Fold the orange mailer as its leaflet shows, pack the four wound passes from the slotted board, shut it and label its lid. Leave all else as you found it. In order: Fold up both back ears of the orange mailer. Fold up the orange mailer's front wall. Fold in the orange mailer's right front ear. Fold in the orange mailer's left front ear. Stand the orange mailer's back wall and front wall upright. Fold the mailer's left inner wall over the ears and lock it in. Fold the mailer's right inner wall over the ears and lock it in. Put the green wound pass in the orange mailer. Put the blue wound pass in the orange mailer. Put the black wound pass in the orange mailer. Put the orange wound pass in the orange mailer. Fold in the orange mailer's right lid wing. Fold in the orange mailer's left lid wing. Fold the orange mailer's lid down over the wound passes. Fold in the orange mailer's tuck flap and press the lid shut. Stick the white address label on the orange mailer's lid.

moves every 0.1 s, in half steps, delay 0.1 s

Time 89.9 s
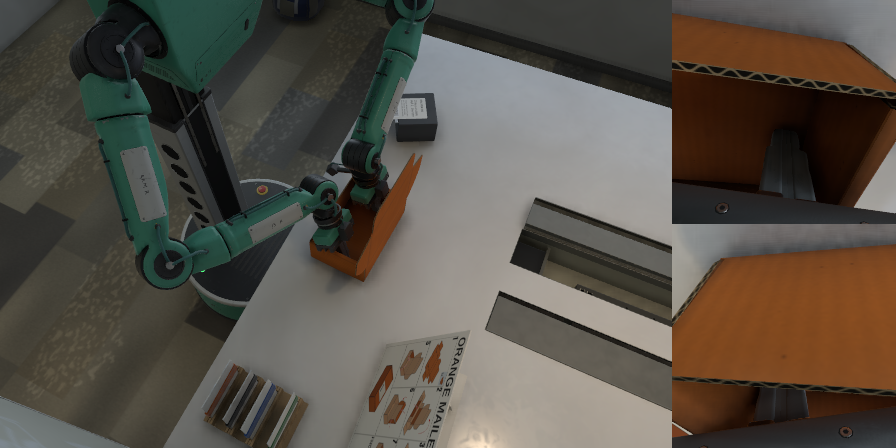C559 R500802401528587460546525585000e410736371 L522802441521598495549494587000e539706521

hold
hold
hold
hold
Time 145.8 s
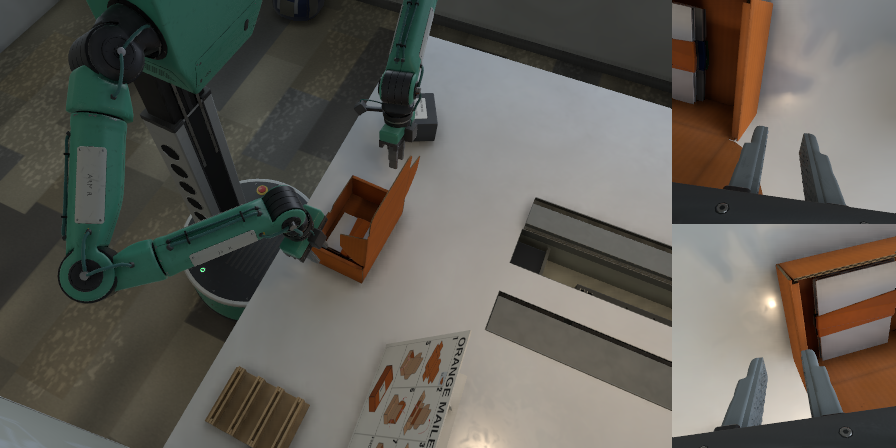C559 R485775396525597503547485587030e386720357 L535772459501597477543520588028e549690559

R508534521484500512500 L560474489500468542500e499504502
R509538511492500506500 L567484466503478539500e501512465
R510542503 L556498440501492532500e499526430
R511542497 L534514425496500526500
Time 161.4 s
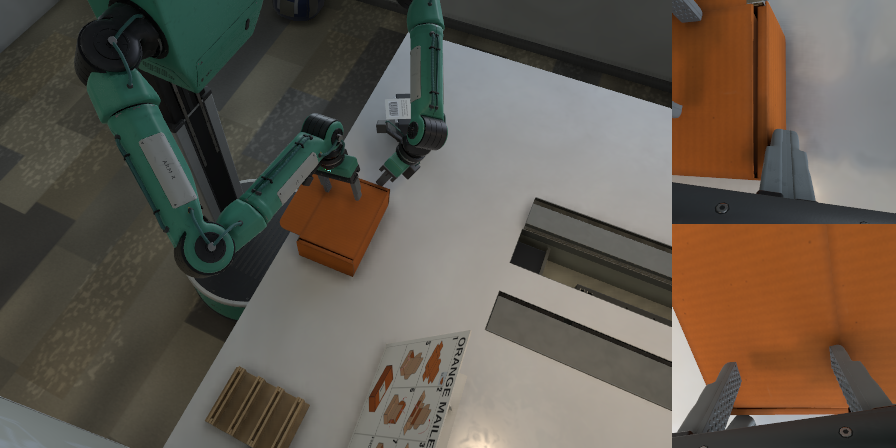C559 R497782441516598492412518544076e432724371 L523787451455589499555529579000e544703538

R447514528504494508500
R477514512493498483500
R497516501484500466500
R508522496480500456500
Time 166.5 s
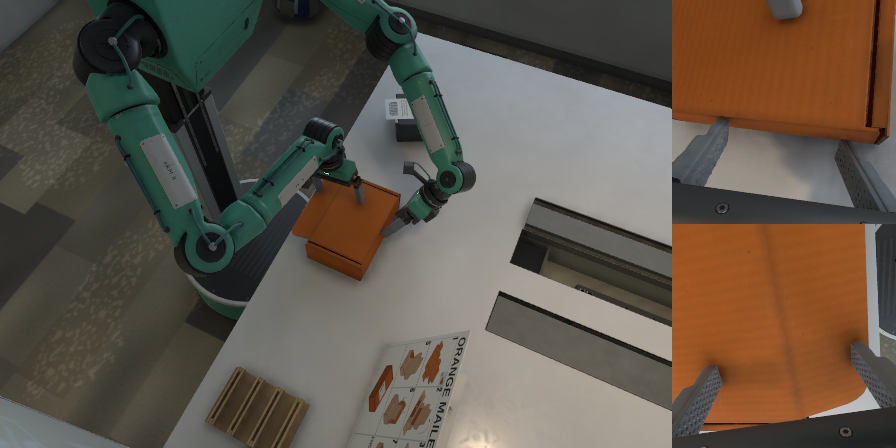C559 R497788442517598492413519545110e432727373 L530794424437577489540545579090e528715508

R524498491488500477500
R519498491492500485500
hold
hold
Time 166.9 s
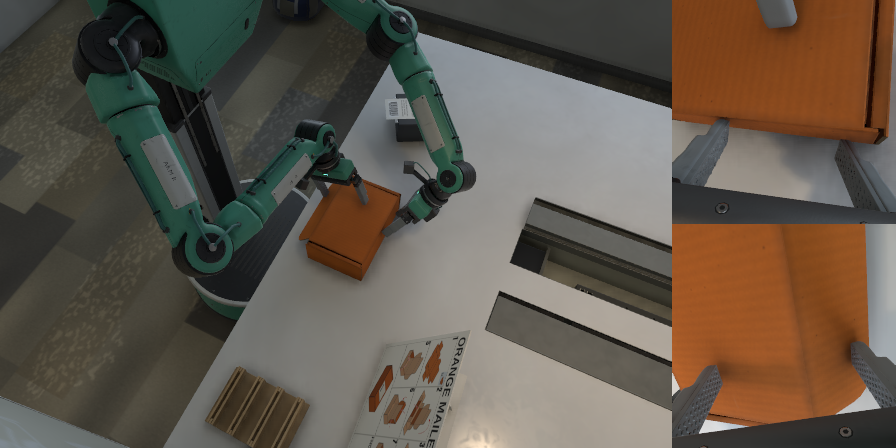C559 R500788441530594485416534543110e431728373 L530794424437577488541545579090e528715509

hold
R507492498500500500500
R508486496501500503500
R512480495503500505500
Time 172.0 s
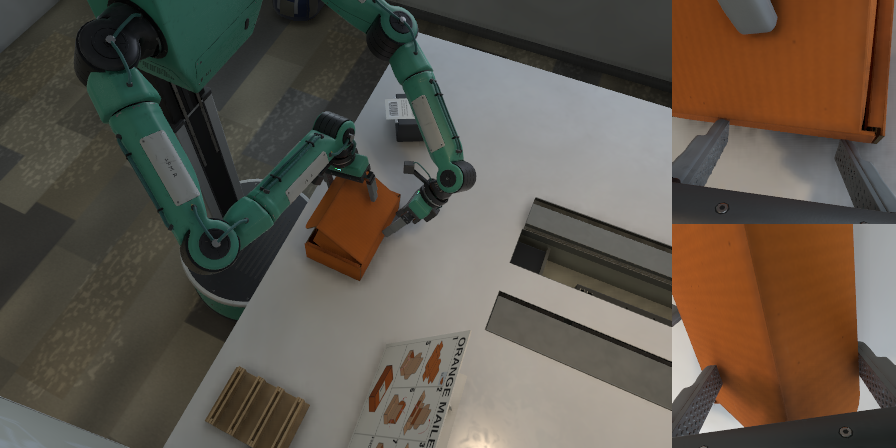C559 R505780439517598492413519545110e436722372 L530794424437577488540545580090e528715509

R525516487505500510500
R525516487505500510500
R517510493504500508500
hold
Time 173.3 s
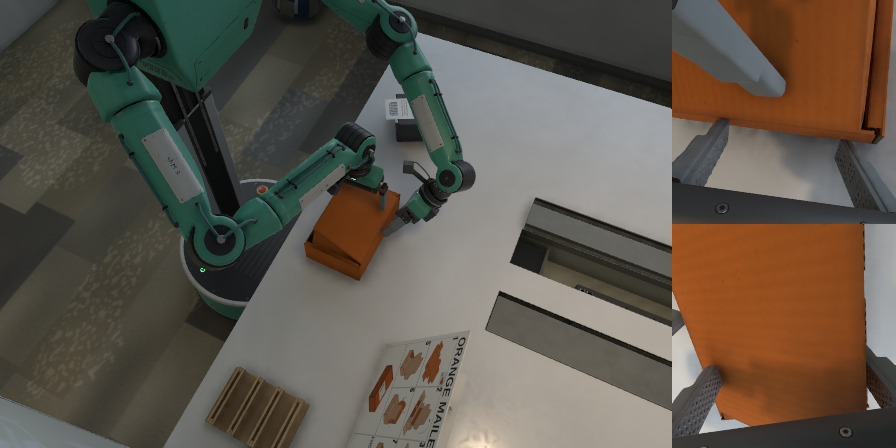C559 R510784436505600498411505546110e439722374 L530793424437577488541545579090e528715509

hold
hold
hold
R496504501500500500500
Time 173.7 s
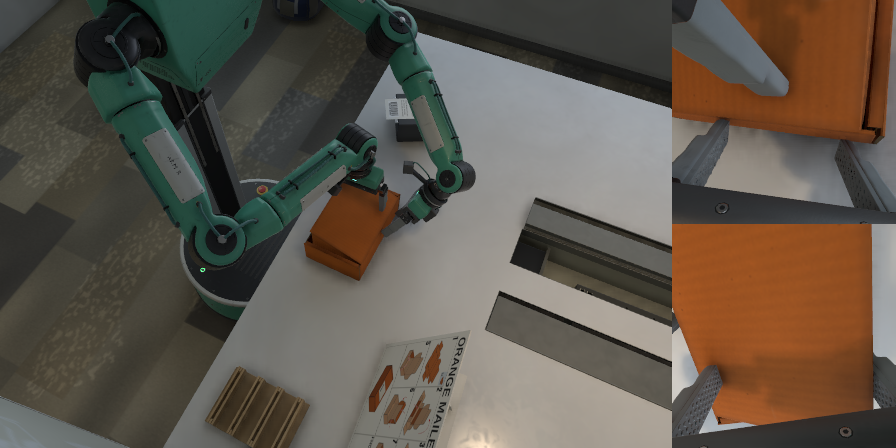C559 R510784437504600498411505546110e439722374 L530794424437577488541545579090e528715509

R493496502495500490500
R477488512491500482500e487496488
R457484522488500479500
R445486527488500479500
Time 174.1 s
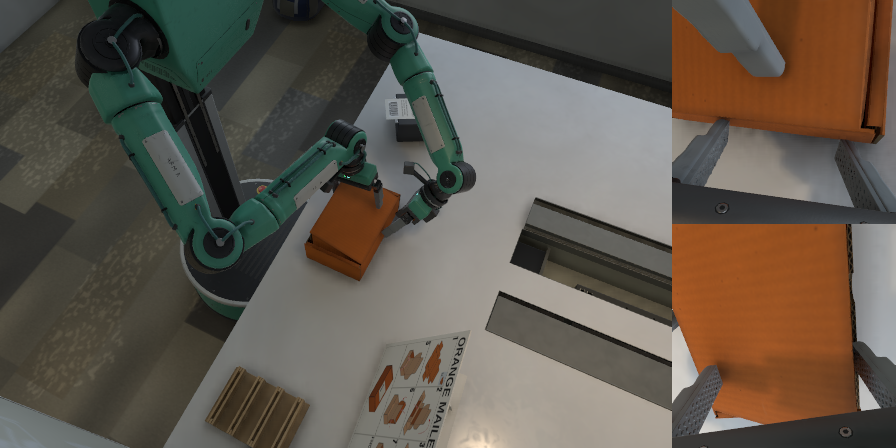C559 R507783438514599493412516545110e437722373 L530794424437577489541545579090e528715509

R445492529491498481500
R462504522493500487500
R479514512497500495500
R491522508499500497500
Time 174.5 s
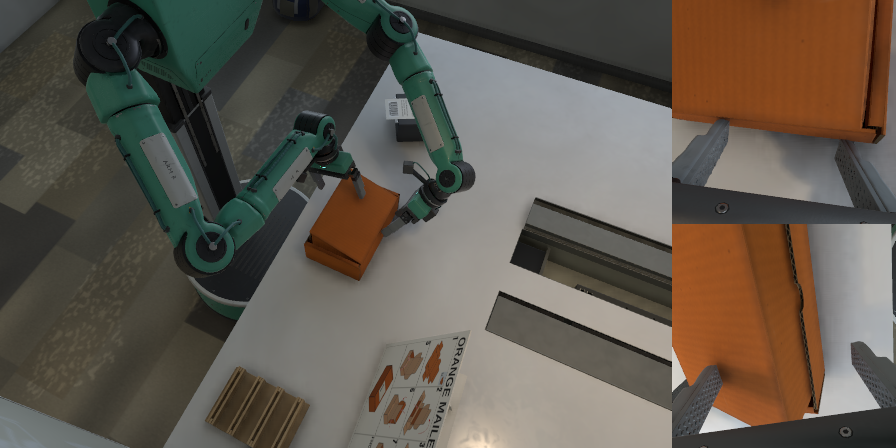C559 R497783442526596487415529544110e432725372 L529794424437577489540545579090e528715509

R494524505499500497500
R495524503499500497500
R497522503499500497500
R497520503499500497500
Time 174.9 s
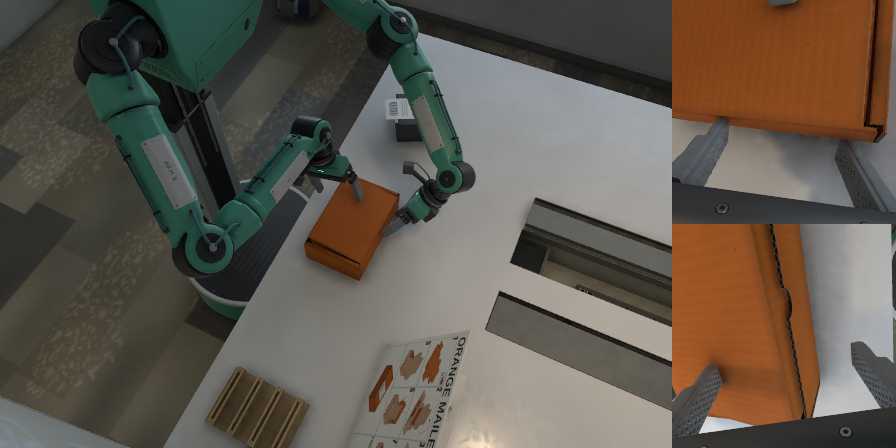C559 R497787443528595486415531543110e431727373 L529794424437577489540545579090e528715509

R497518501499500497500
R497512501
hold
hold
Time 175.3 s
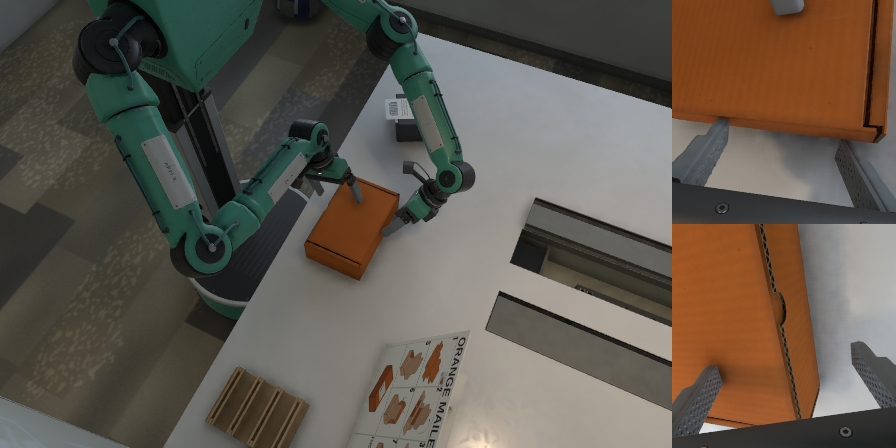C559 R497790443530594485416534543110e430729373 L529794424437577489540545579090e528715509

R499460497 L515460511500500500460
R500418487 L531422522501502498460
R508420454503500509500 L531396535502512488460e551434543
R510454421507500517500 L515394545504522480472e551422543
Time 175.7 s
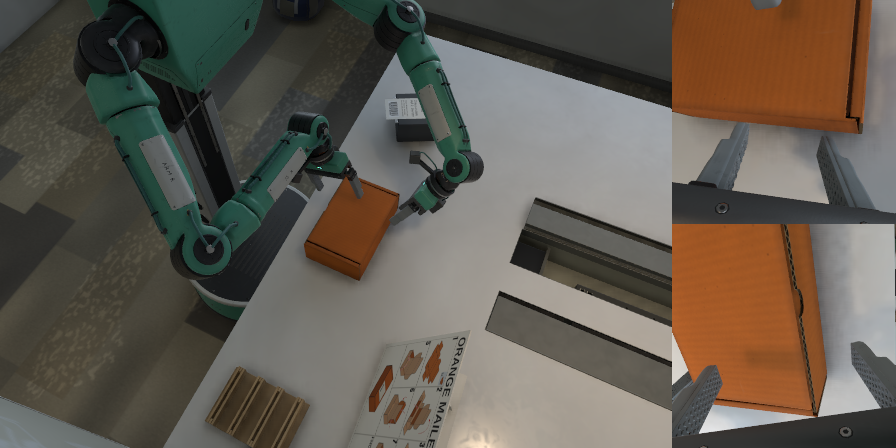C559 R497780441529595486416532543110e431725371 L534784427438578490542544579047e532712513

R511476397511500520500 L506390548504528474500e548414542
R511484390511500518500 L501398551505530470500e539416535
R514488389509500518500 L495420555506534468500
R515490392509500518500 L494444561504536466500
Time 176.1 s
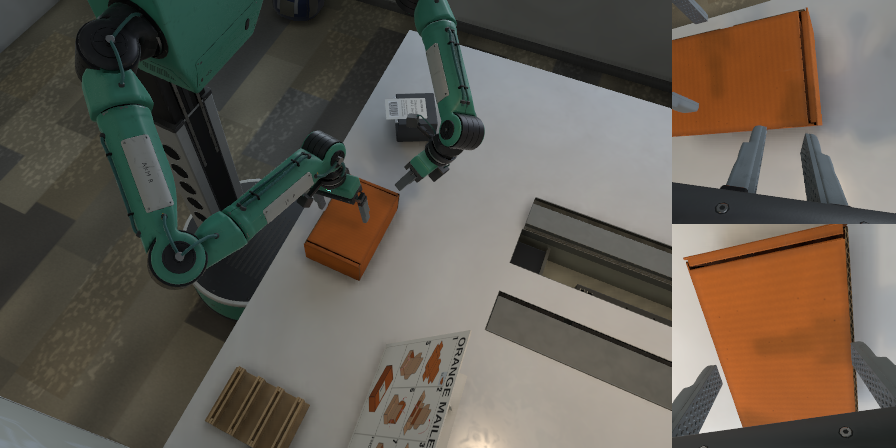C559 R500775419516598492412517545110e423715361 L535762437454589503565531569030e543694524

R517488392509500519500 L491464562502536465500
R514488400509502518500 L491472562501536465500
R508492440 L489480562501534463500
R500496479501500503500 L490484560501532463500
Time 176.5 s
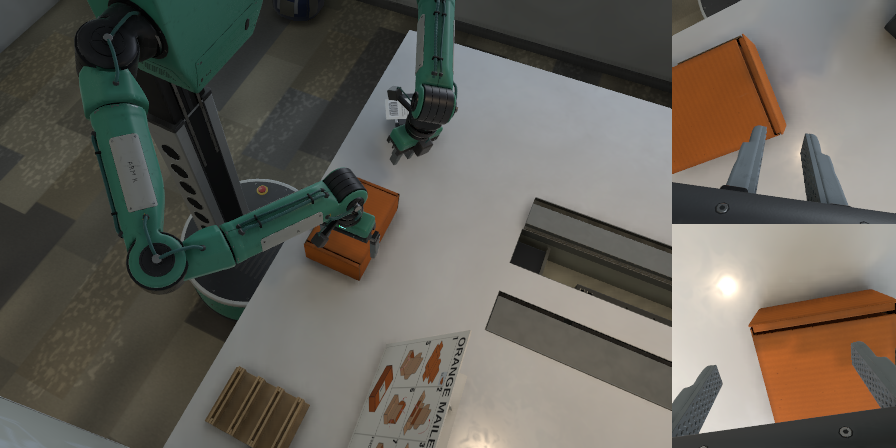C559 R503773397503600499411503546110e418708356 L534755449481597513586510550030e547681532

L489490562499532462500e507456525
L490496560500530460500
L490498558498528460500
L490498553499526464500
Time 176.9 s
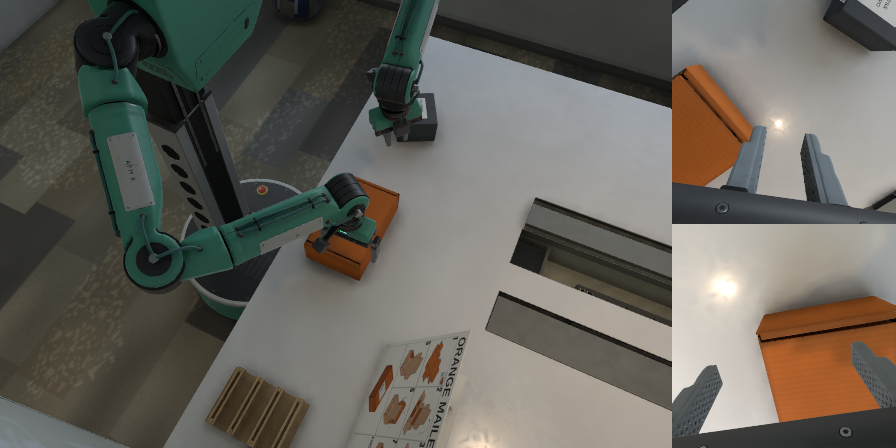C559 R503773396502600500411502546110e418707356 L532754461513598513594483529030e549672538

L494496534499516477500
hold
L499498502
hold
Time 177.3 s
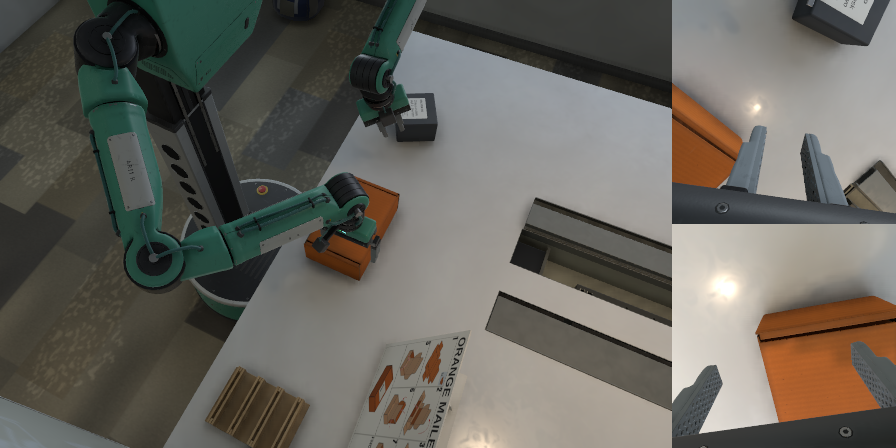C559 R503773396502600499411502546110e418707356 L531753467528595510593470520030e550668541

hold
L497500501
L497502501498502499500
L496508499498506499500
L495512494496508499500e500526500
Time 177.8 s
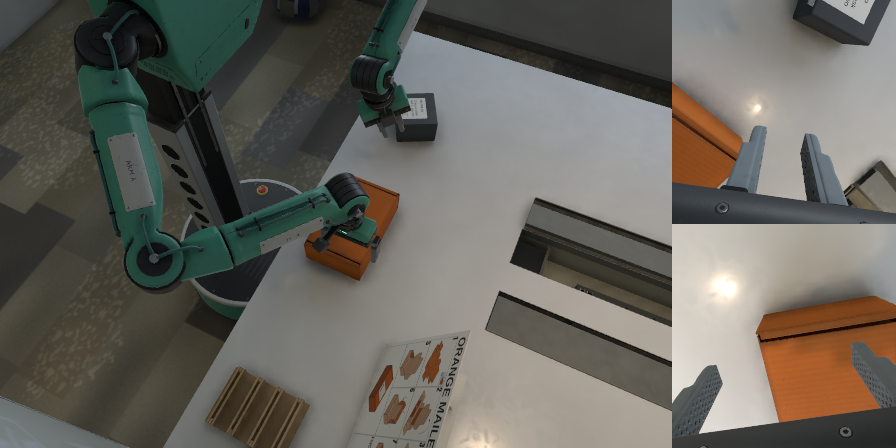C559 R503773396502600499411502546110e418707356 L531754466528595510593470520030e550668541

Re508498500 L492518491495508496500e501540503
L491522489493510496500e500548506
L490522486491512495500e498552506
L488528486491514495500e498556508
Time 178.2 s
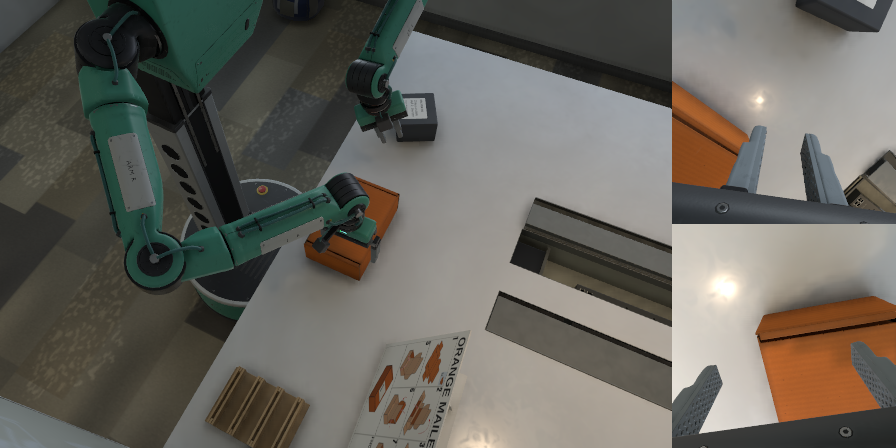C559 R503773396502600499411502546110e418706356 L530757464530595505594469515030e550675542

L488530484489516495500e495564511
L487528481488516492500e492568512
L485530481486516491500e489574515
L484532483487516490500e484582518
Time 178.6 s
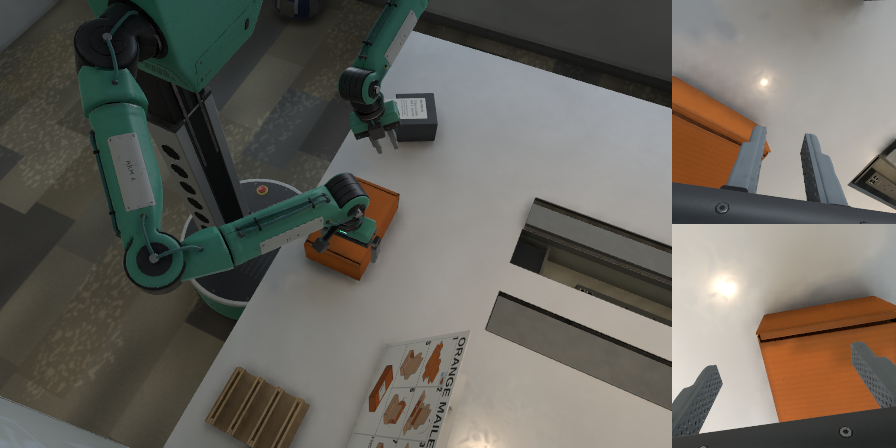C559 R503773396502600499411502546110e418706356 L527764460534594495594466507030e549688544

L484530483485514489500e478588523
L484528485483512488500e473590525
L487526488483512486500e470588530
L490522491484510483500e463590532
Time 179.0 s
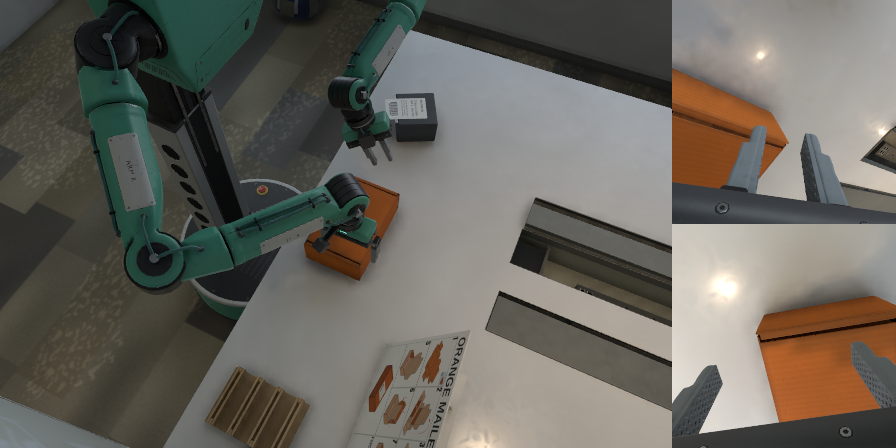C559 R503773396502600499411502546110e418707356 L524770456540590481592460501030e544706548

L490520497483508480500e455590536
L491518503483504480500e451588541
L495514509486502479500e446584544
L499512516486500477500e440580546
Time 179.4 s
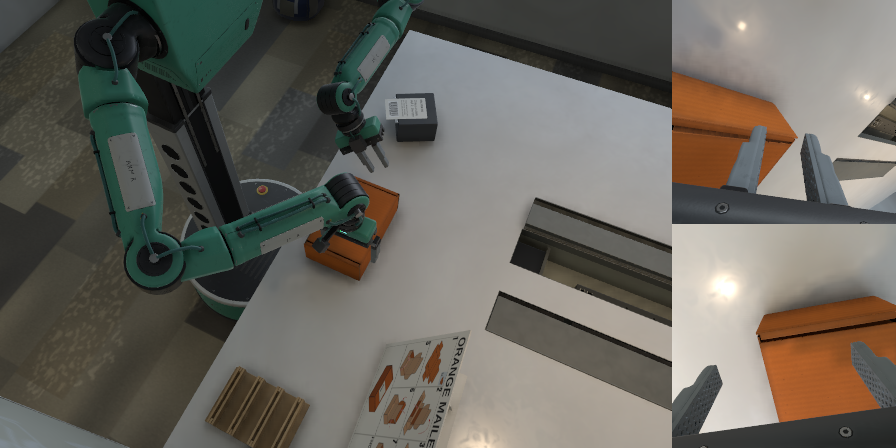C559 R503773396502600499411502546110e418706356 L523775455549581469586448501030e535725556

L500510527489496476500e434576551
L501506536491494474500e431572552
L505502544494492473500e429564553
L505502550496490474500e424558556
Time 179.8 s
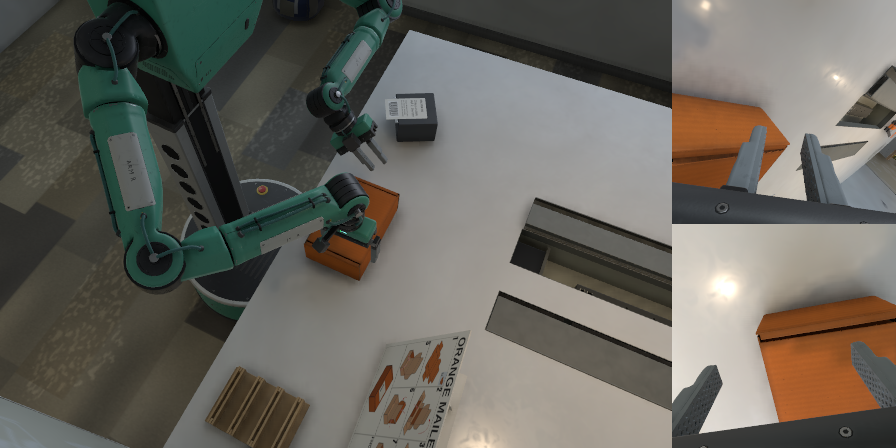C559 R503773396502600499411502546110e418706356 L523777460563569464576435507030e522741566

L505500558498490472500e422550555
L505496564503488471500e424544556
L503494570505486472500e423536553
L500492573506486473500e425530552
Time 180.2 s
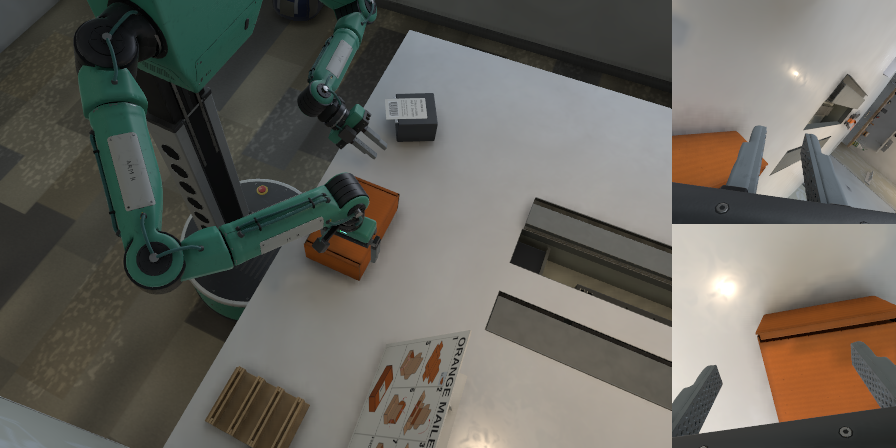C559 R503773396502600499411502546110e418707356 L524777471577555469561422513030e506752578

L498490575506486473500e428524551
L496488574508486473500e431518548
L494486574512486474500e432512544
L493484571512488476500e437506541
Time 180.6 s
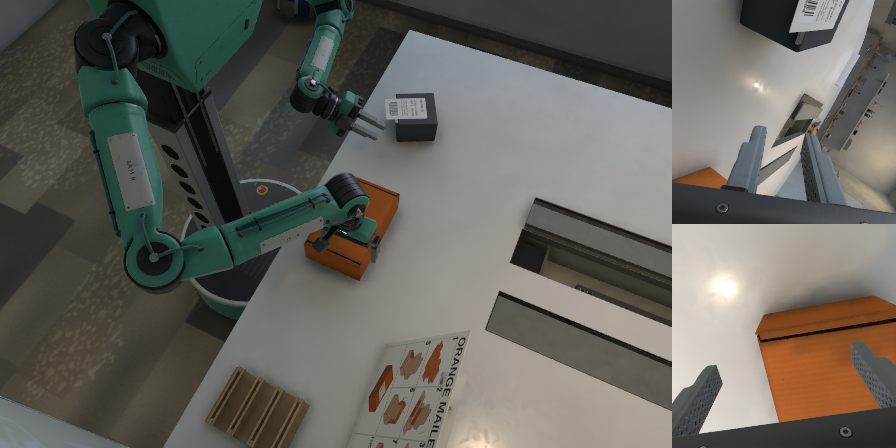C559 R503773396502600499411502546110e418707356 L524776487589541480544411514030e490757590

L490482566512488476500e442504538
L489482562513488479500e448502534
L488484557512490481500e453500529
L488484551511492485500e458498527
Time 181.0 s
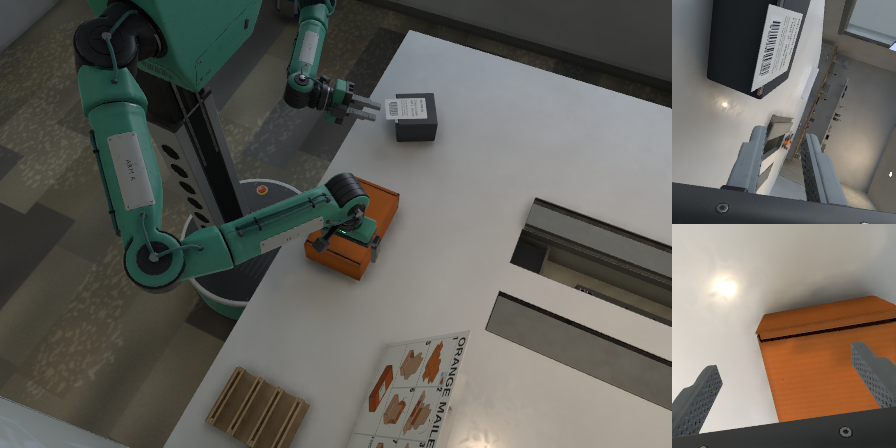C559 R503773396502600499411502546110e418706356 L523772501596527491528404508030e478757598

L489486543509492486500e464496522
L491486537508492488500e472496516
L491488529507494490500e477498514
L493490521504496493500e484498510
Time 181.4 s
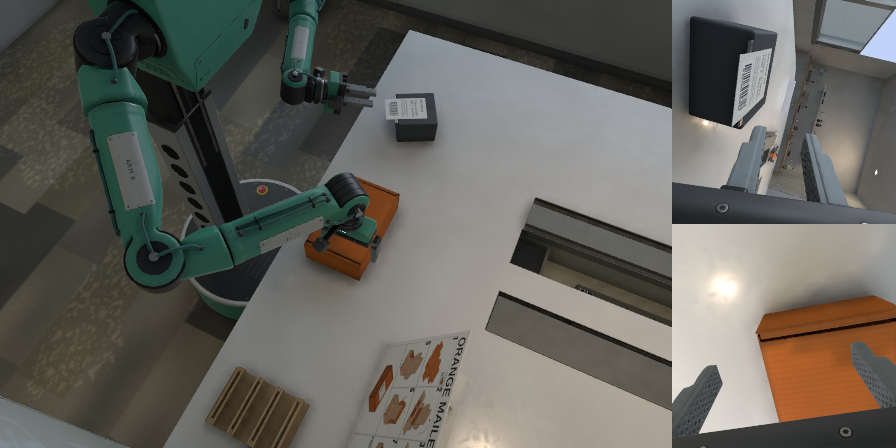C559 R503773396502600499411502546110e418706356 L521769510598517498518402502030e470756604

L494494513503498497500e490498505
hold
L497498503501500498500
hold
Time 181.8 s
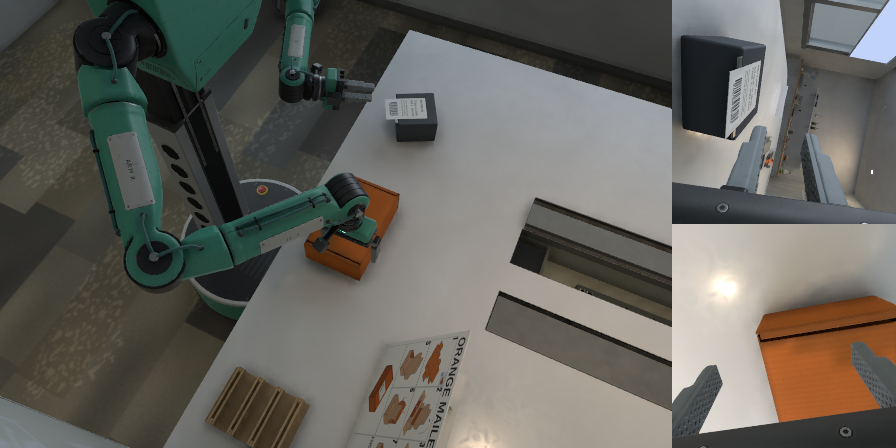C559 R503773396502600499411502546110e418706356 L520768513599514500514401500030e467756606

L497500501
hold
hold
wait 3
R497498501500500500460 L508530500
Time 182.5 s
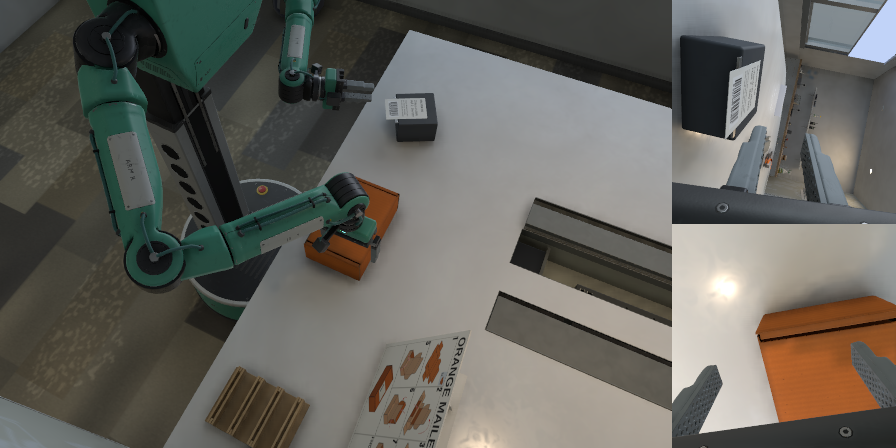C559 R503773396502600499411502546110e418706356 L520768513599514500514401500030e467756606

R497498501500500500460 L519562500
R499498502500500500460 L527574500500498500500
R499498502500500500460 L529564501
R499498502500500500460 L531542501
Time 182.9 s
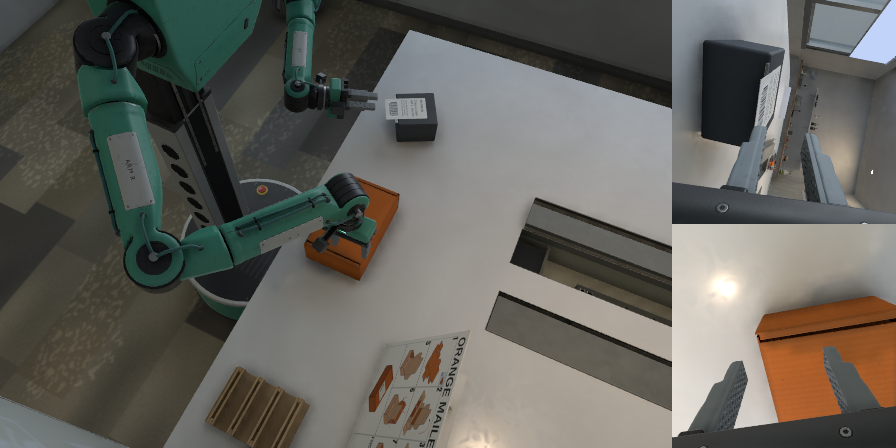C559 R503773396502600499411502546057e418706356 L523778513599513501513401500030e467757604

R497498501500500500463 L533518502
L535504502
L532500504e523496499
L520498502e520498498
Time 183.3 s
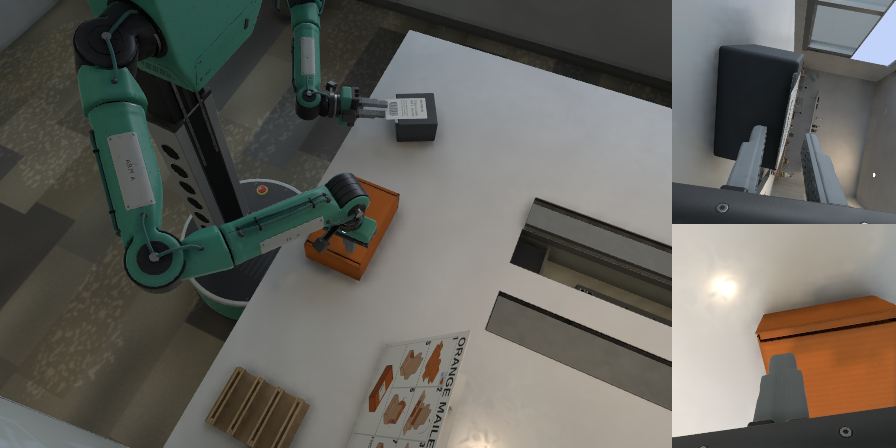C559 R503773396502600500411502546000e418706356 L531784513599514501514401500030e470757603

hold
hold
hold
hold
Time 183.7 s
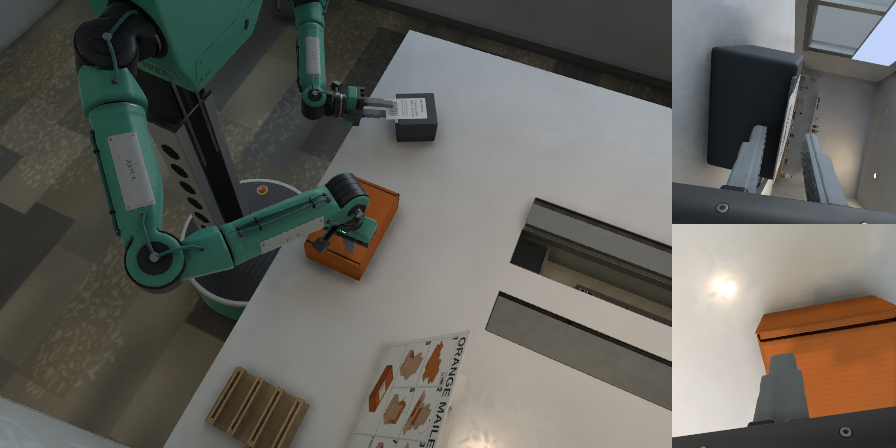C559 R503773396502600500411502546000e418707356 L533784513599514501514401500030e472757603

L497500501500500500470
hold
hold
hold
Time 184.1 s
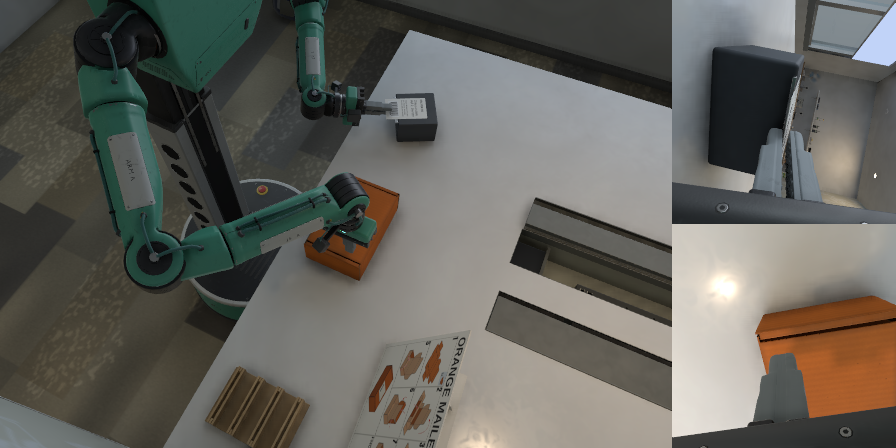C559 R503773396502600500411502546000e418707356 L533784513599513501513401500000e472757603

L497500501
L496484501
L494462500
L489436496
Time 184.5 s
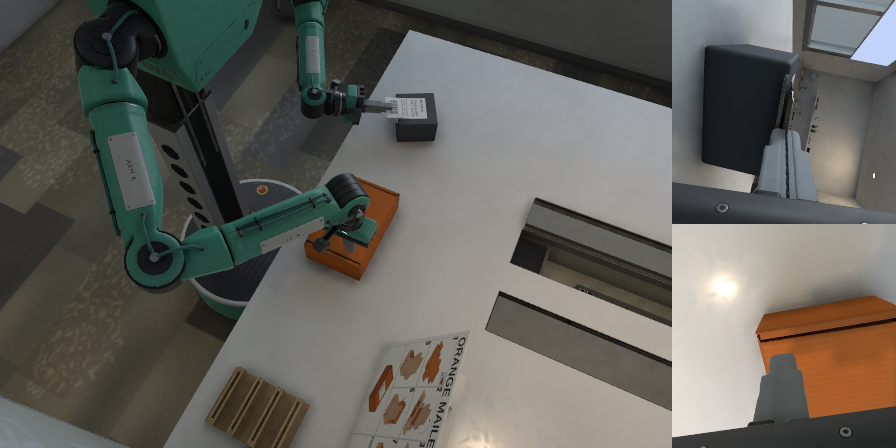C559 R503774396502600500411502546000e418707356 L533782513599514501514401500000e472757603

L483426486
L473444452500508500500e505514470
L463472417499514497500e502528446
R500500500 L458490401499516497500e496534432
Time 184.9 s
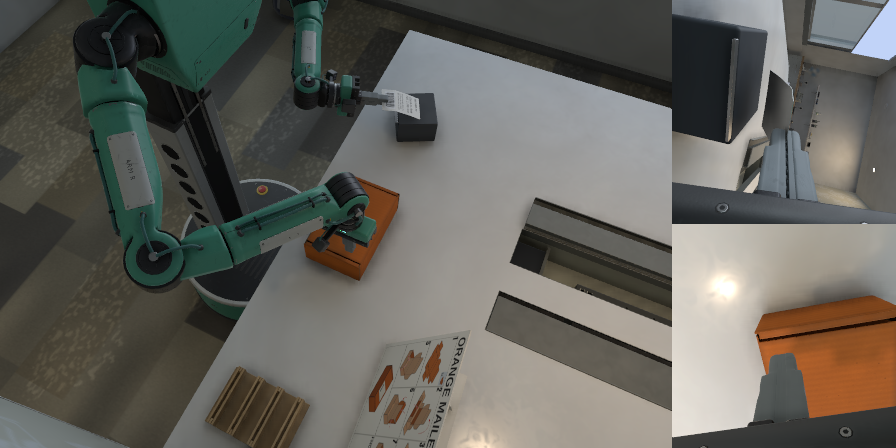C559 R503773396502600499411502546000e418706356 L529770506599514497514401499000e472757602

L454498398501516498500e492534426
L454498398501518498500e492530426
L454500398498518499500e492526426
L456500398498516499500e492524424
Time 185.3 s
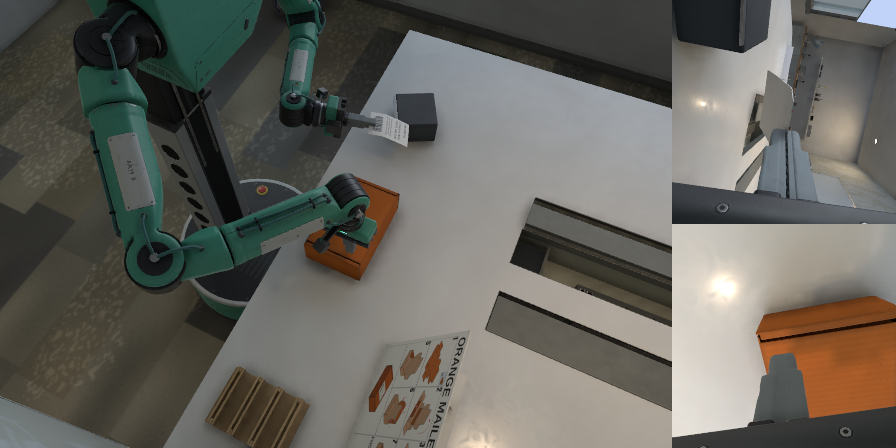C559 R503774396502600500411502546000e418707356 L520769484598513486513401498000e470764587

L456500398498516499500e493520422
L454500398501518498500e492516424
L454500400501518498500e492512424
L456500400500516500500e492510424
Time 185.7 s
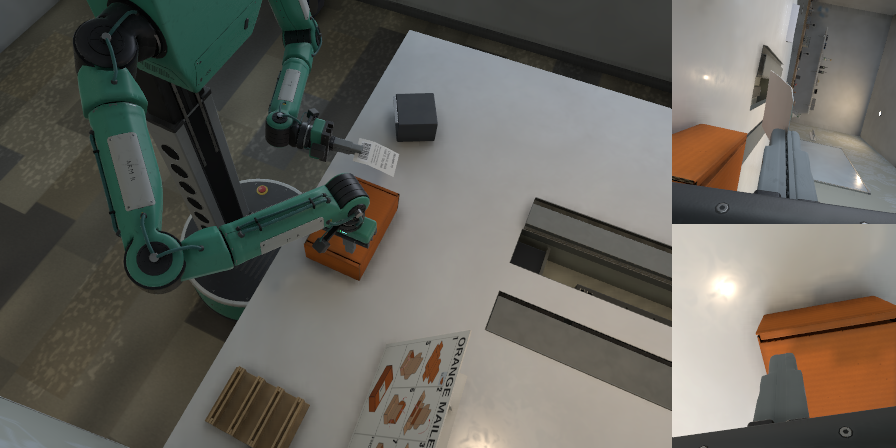C559 R503773396502600500411502546000e418706356 L510770462596512474511401497000e468769570

L454500400498518499500e492508424
L454500400498518499500e492504424
L454500400500518500500e493500422
L456500400500516500500e493496422
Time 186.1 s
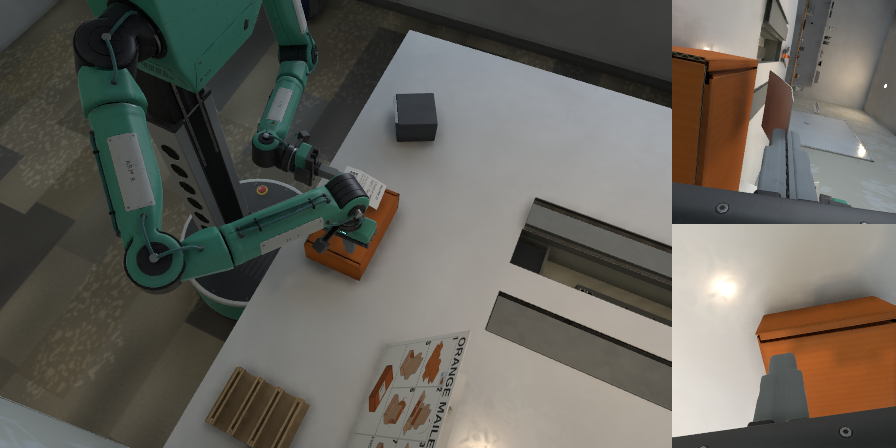C559 R503773396502600500411502546000e418707356 L501770440592511463510401496000e466771554

L458500407500516500500
L472498443
L489498482500504500500
hold
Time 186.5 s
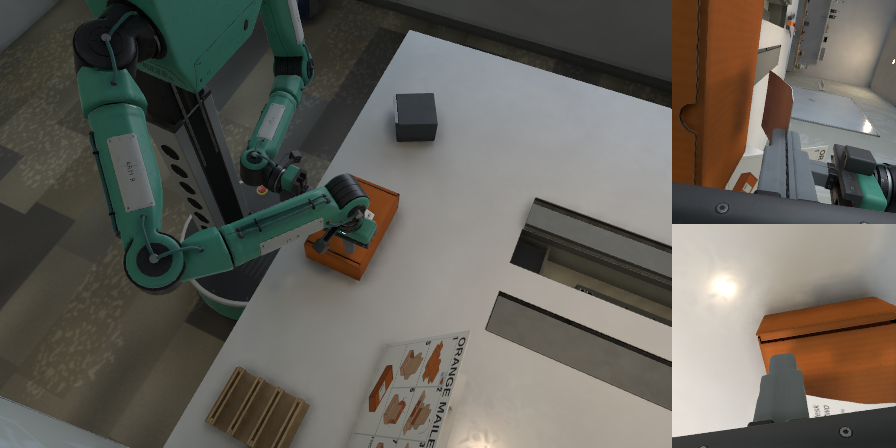C559 R503774396502600500411502546000e418707356 L494770424589511456510401495000e464770540

hold
L501498504500502500500
hold
R507500519 L499512504
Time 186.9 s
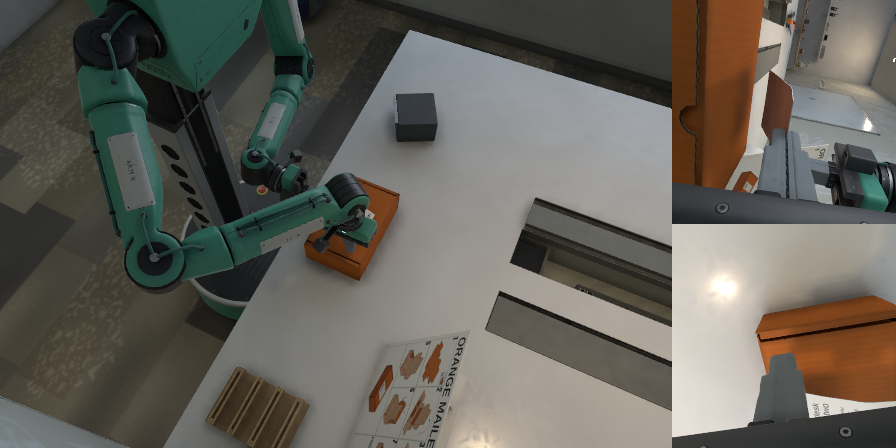C559 R503773396502600500411502546000e419707356 L494770424588511455509401495000e464770540

R524502549 L499532504
R538506575 L499542504
R541506584 L501538504
R532514571 L499526504
